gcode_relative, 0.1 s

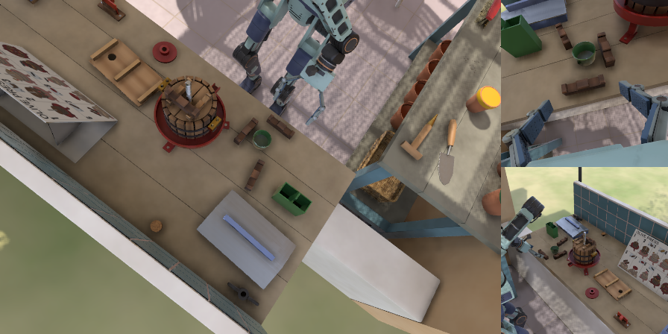R 402 276 70, 65 7 -76, 10 -99 0, 132. Base. Camera 944 368 1019, -29 -6 -96, -67 73 16

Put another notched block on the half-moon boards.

G91 G1 X9.4 Y1.7 Z-9.0
